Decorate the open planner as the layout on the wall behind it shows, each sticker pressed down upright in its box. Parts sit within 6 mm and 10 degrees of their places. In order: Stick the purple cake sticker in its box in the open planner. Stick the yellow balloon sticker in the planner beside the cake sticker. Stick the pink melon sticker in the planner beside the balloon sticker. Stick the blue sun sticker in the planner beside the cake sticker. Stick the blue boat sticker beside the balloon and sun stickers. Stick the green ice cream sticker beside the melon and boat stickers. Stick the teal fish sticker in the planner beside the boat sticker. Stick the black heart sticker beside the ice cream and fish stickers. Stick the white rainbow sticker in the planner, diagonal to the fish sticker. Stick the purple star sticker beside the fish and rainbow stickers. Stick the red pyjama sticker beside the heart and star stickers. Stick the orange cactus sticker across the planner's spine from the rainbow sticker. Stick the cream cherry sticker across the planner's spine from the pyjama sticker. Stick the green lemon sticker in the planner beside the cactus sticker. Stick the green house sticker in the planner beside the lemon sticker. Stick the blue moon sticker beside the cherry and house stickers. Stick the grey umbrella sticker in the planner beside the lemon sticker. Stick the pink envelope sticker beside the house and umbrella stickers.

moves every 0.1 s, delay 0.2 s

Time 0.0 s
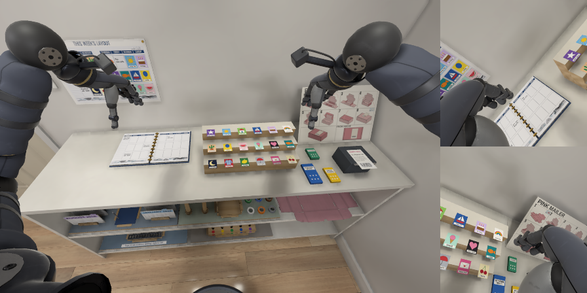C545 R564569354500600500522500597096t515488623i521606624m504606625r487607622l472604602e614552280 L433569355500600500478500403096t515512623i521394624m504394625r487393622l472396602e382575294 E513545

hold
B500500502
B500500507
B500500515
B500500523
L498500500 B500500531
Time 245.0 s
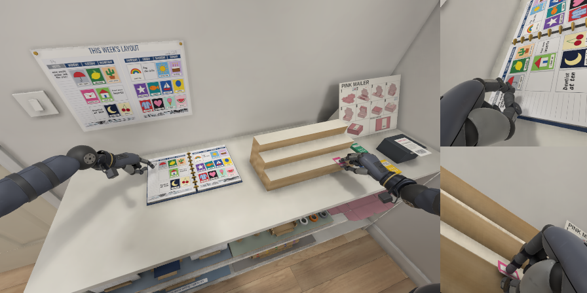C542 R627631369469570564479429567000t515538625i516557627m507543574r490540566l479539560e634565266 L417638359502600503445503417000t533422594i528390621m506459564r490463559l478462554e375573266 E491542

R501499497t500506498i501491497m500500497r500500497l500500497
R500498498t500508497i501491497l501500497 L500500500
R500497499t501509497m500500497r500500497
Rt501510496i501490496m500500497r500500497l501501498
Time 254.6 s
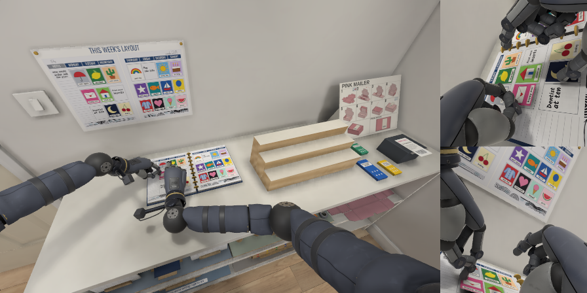C542 R453633358472564571499425567055t515498625i515594626m506544574r490540566l478539559e547611301 L428644359503600504445505417000t533422594i523415626m506459564r490463559l478462554e378576269 E491542

R551486508e551489502 L495517493i506481496
R550486508e549487500 L495515496i503488496
R550487509e549485497 Li504492497
R551488510e548483494 L503502500i504495499
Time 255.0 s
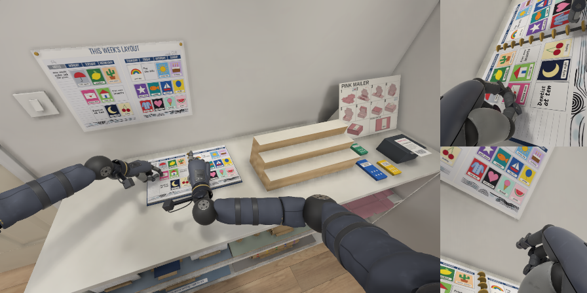C542 R475626361472564571499425567070t515488623i515603624m506544574r490540566l478539559e569607304 L428646356503600504445505417000t533422594i525397624m506459564r490463559l478462554e377576267 E491542

R551489510e547481491 L508493501
R551489509e546479488 L509491497
R551488508e544477485 L506495490i500501500
R548488508e540476484 L498506488i499502500
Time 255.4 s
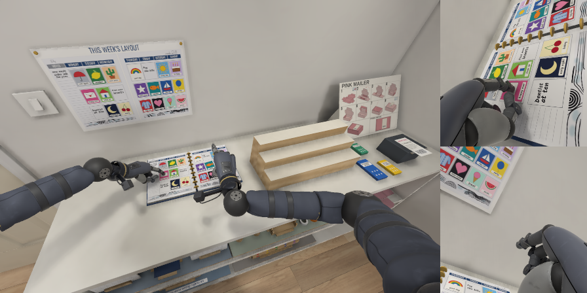C542 R497620364472564571499425567071t515488623i515603624m506544574r490540566l478539559e591599301 L428645355503600504445504417000t533422594i530388621m506459564r490463559l478462554e377576267 E491542

R545489508 L494514492
R536492507 L494513496
R525495505 Li499502501
R512498503 L501500501i498503501
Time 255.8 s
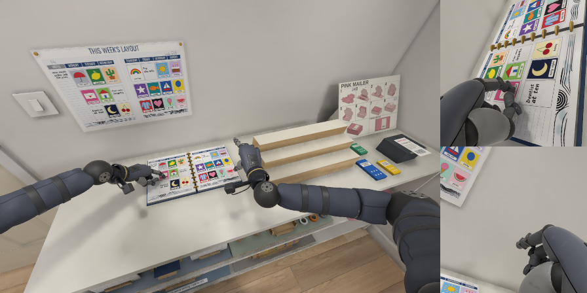C542 R518615368472564571499425566071t515488623i515603624m506544574r490540566l478539559e608589295 L429647352502600504445504417000t533422594i530388620m506459564r490463559l478462554e375576265 E491542

R504500502 L505491503i498503502
L505485503i498504502
L501480501i499504502
L494472498i500502501
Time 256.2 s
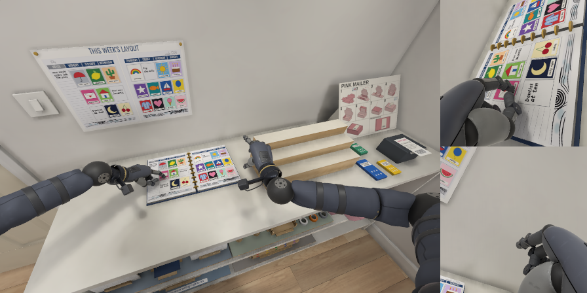C542 R525614369472564571499425567071t515488623i515603624m506544574r490540566l478539559e613586292 L429646352502600503445504417000t533422594i529388620m506459564r490463559l478462554e375576265 E491542

L488464496
R499500500 L480460495
L474461492e487480482
L471464491
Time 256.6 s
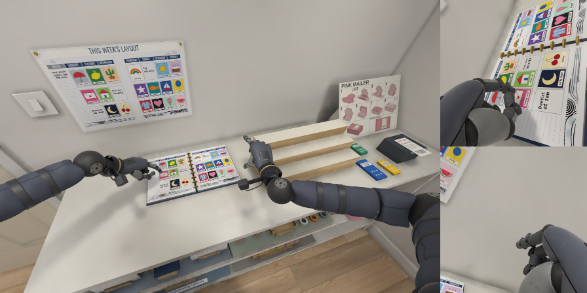C542 R525614370472564571499425566071t515488623i515603624m506544574r490540566l478539559e613586292 L427634351502600503445504417000t533422594i528391622m506459564r490463559l478462554e373571263 E491542

L471469491
L476477493
L483485495
L491493498
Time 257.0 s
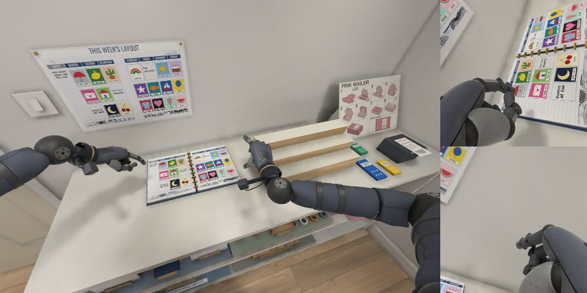C542 R525614370472564571499425567071t515488623i515603624m506544574r490540566l478539559e613586292 L415618348502600503445504417000t533422594i528390622m506459564r490463559l478462554e368564255 E491542

hold
hold
hold
hold
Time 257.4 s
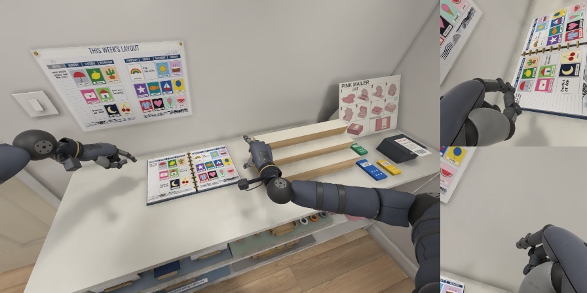C542 R525614370472564571499425567071t515488623i515603624m506544574r490540566l478539559e613586292 L411614346502600503445504417000t533422594i528390622m506459564r490463559l478462554e367563252 E491542

hold
hold
hold
hold
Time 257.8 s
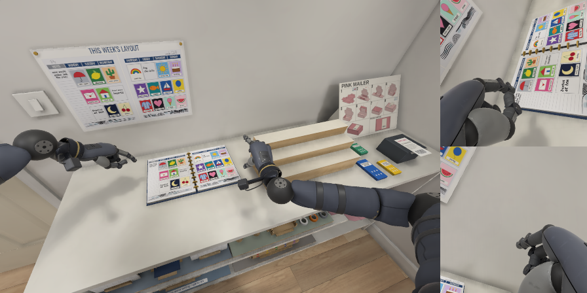C542 R525614370472564571499425567071t515488623i515603624m506544574r490540566l478539559e613586292 L411614346502600503445503417000t533422594i528390622m506459564r490463559l478462554e367563252 E491542

hold
hold
hold
hold
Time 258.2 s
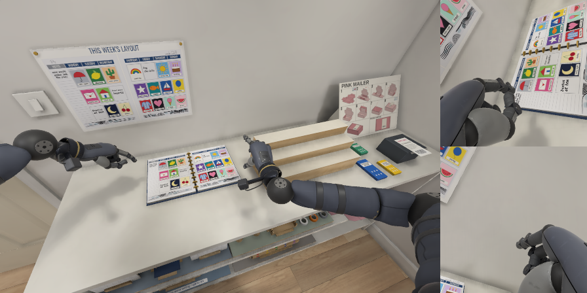C542 R525614370472564571499425567071t515488623i515603624m506544574r490540566l478539559e613586292 L411614346502600503445503417000t533422594i528390622m506459564r490463559l478462554e367563252 E491542

done
